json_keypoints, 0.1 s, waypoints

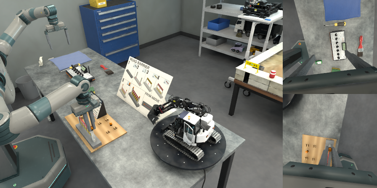R 478 -581 139, 0 0 -100, -98 -18 0, 14. L 509 275 305, 0 0 -100, 98 18 0, 128. Base. Camera 374 -1454 878, 35 76 -55, 89 -45 -6
{"right": {"points": [477.9, -581.1, 259.3, 494.6, -577.8, 139.3, 461.5, -584.0, 139.3]}, "left": {"points": [508.8, 275.4, 425.0, 581.8, 288.4, 305.2, 436.1, 262.5, 304.9]}, "base": [0.0, 0.0, 0.000]}

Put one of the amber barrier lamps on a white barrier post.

{"right": {"points": [475.4, -566.2, 251.4, 485.4, -564.6, 131.4, 465.7, -568.3, 131.4]}, "left": {"points": [508.6, 275.1, 425.1, 581.9, 287.9, 305.3, 435.9, 263.4, 304.9]}, "base": [-0.6, -0.3, 0.000]}
